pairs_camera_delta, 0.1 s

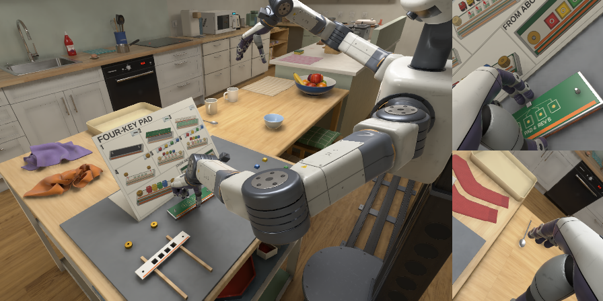R 99 -369 1025, 3 85 53, -83 -28 49, 96, tips 15 -12 123, 21 106 124, 4 106 125, -13 107 122, -28 104 102. L -120 166 873, 3 85 53, 70 36 -62, 56, tips 16 -11 124, 24 -82 126, 6 -82 126, -10 -41 62, -22 -40 57. Base. Camera 633, -3 -85 -53

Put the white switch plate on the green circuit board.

R: position x=+0 y=+0 z=+0 | L: position x=+0 y=+0 z=+0 grip=+3 thumb thumb_x=+0 thumb_y=+2 thumb_z=+0 index index_x=+0 index_y=-2 index_z=+0 middle middle_x=+0 middle_y=-2 middle_z=+0 ring ring_x=+0 ring_y=+0 ring_z=+2 little little_x=+0 little_y=+0 little_z=+1
